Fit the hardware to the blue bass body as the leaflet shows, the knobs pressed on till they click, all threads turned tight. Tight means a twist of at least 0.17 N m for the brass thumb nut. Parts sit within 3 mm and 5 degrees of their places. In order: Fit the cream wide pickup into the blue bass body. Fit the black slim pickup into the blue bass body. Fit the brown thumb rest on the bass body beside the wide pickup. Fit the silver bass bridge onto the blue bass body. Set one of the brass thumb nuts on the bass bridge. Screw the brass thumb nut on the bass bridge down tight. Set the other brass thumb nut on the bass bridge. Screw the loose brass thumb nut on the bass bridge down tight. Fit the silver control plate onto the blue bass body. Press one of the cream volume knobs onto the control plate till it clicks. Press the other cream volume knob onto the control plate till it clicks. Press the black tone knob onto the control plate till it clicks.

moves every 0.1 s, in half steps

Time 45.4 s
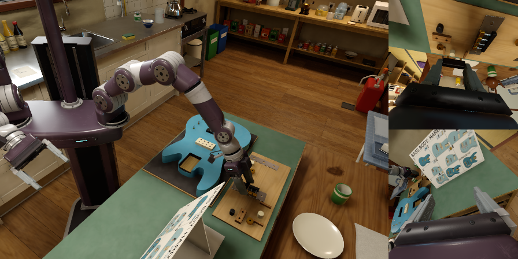C538 R402648375579549462442537428094e341559427 L559675397545585472552500585051e483582435

L493462604
L487470605
L481478607
L476486608
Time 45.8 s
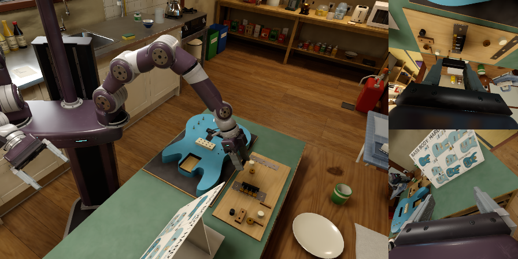C538 R402648375579549462442537428094e341559427 L556668419545585472552500585051e478575448

L470496608e481480553
L467504605e483482551
L463512601
L459520599
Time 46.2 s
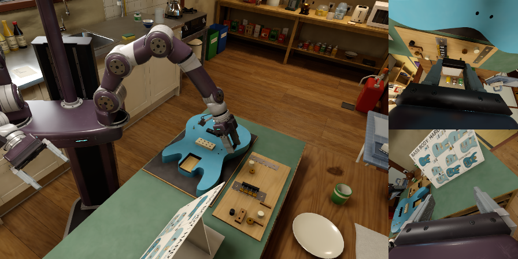C538 R402648376579549462442537428094e341559427 L550669441545585472553500585051e474571459

L456530590
L459538579
L471544552
L484548525
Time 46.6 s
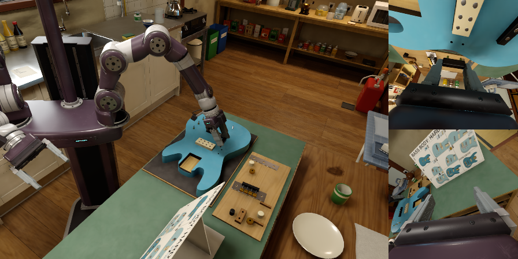C538 R402648376579549462442537428094e341559427 L542676457545585472553500585051e471575467

L493544507
L498534502
L498516502502500500500
L496502502
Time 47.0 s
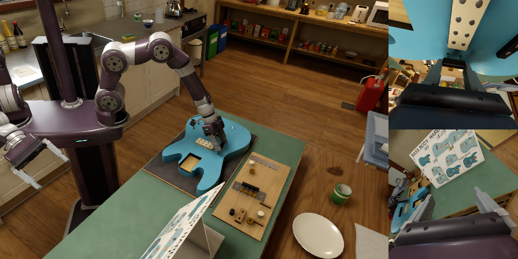C538 R402648376579549462442537428094e341559427 L542684458545585473552500585051e473580468

hold
hold
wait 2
L498498498
L498498498
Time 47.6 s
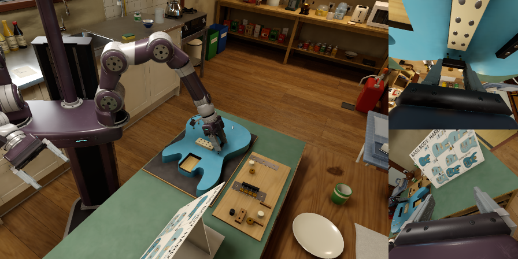C538 R402648376579549462442537428094e341559427 L542684458545585473552499585051e473580468

hold
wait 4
L500502500
L500506498
L500508498
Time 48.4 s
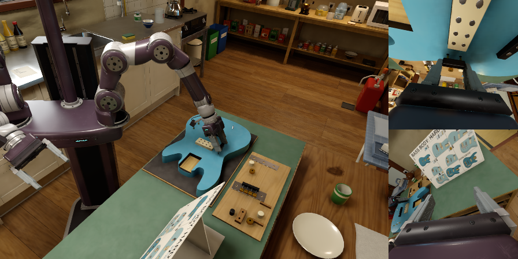C538 R402648376579549462442537428094e341559427 L542685458545585473552499585051e474581468

L498508498
L498508500
L498506500
L498508500
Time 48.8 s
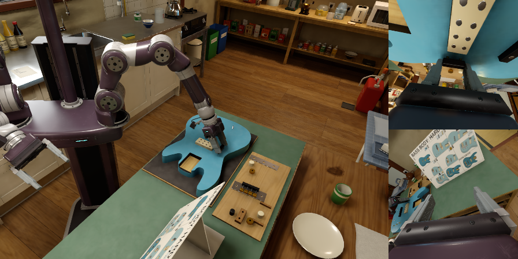C538 R402648376579549462442537428094e341559427 L542687457545585473552499585051e474583468

L498510500
L498508500
hold
hold
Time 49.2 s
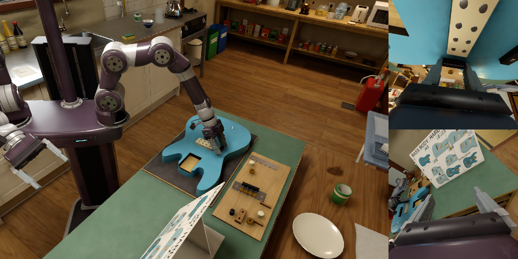C538 R402648376579549462442537428094e341559427 L542688457545585473552499585051e475584468

hold
L500498500500500500500
hold
hold
hold
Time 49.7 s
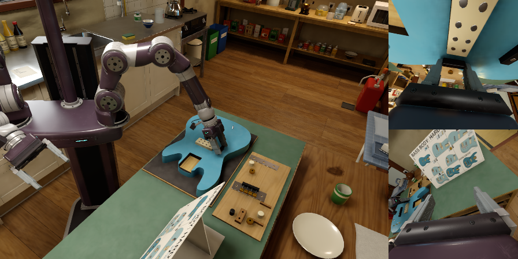C538 R402648376579549462442537428094e341559427 L543688457545585473553499585051e475584468

L498498500500500500510
hold
hold
L496484500
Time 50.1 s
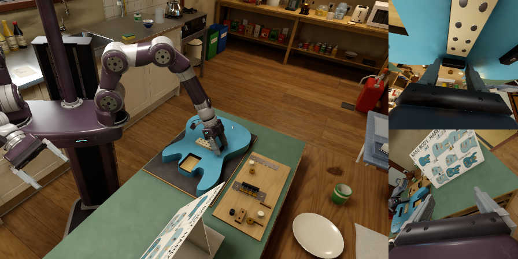C538 R402648376579549462442537428094e341559427 L543688457545585473553499585061e475584468

L496464500
L509450491500498500500
L524446478
L544450458500498500500
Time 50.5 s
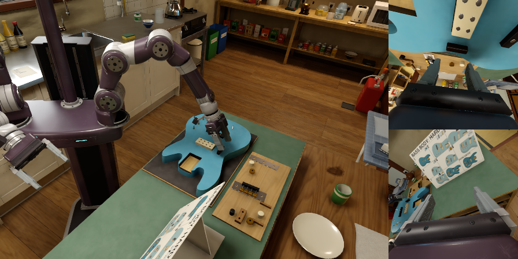C538 R402648376579549462442537428094e341559427 L546678454545585474551499586061e474577466

L562458439500496500500
L569468424
L568478416498498498500
L562492411498496498500
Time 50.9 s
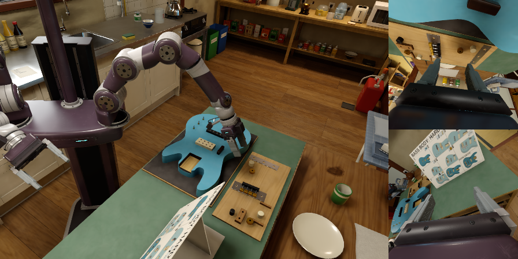C538 R402648376579549462442537428094e341559427 L561673438545585475549499587061e481577458

L556504407
L545522406498496498500
L532540408498496498500
L519554423498496498500
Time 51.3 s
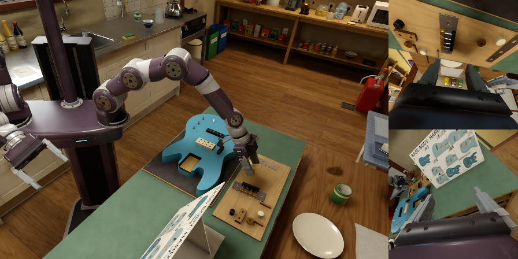C538 R402648376579549462442537428094e341559427 L570680418546586476547500588061e489586446

L505562442498496498500
L497556468
L497542490
L496524500500500500500
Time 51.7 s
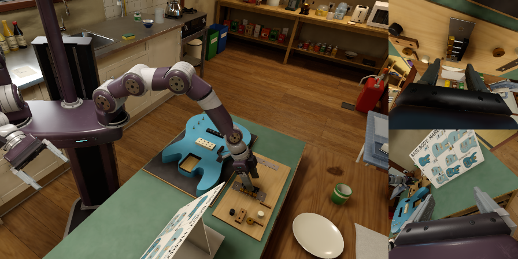C538 R402648375579549462442537428094e341559427 L570691412547585476545500589061e493595441

L498508502
hold
hold
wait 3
L498496504
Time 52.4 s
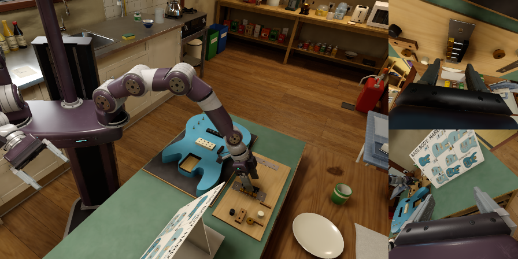C538 R402648375579549462442537428094e341559427 L570691412547585477545500589061e493596440

hold
hold
L498512502
L498524504
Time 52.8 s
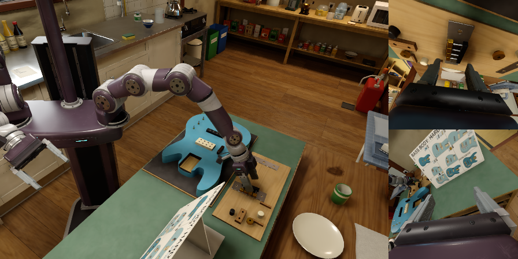C538 R402648376579549462442537428094e341559427 L570693412546585477545500589061e494596440

L498528504
L498524502
L498522502
L498516502
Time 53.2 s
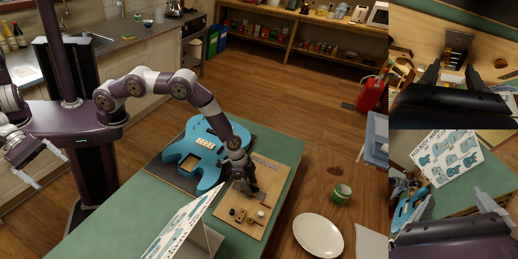C538 R402648375579549462442537428094e341559427 L570699413546585477545500589061e495601440

L498508502
L498500502
hold
hold
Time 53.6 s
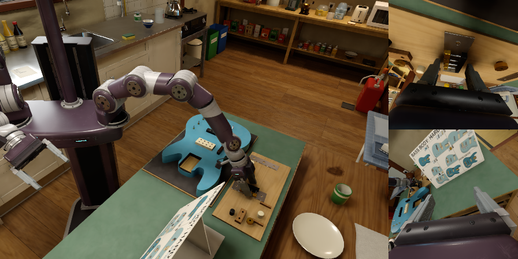C538 R402648375579549462442537428094e341559427 L570700413547585476545500589061e495602440

L498498500500500500460
L498498500500500500460
L498498502500500500460
L498496502500500498490
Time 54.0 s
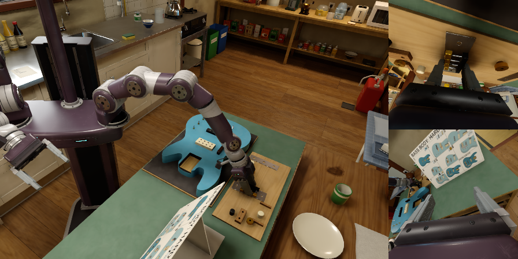C538 R402648375579549462442537428094e341559427 L570700413547585477545500589044e495602440

L498496502500500498490
L498498502500500500490
hold
hold
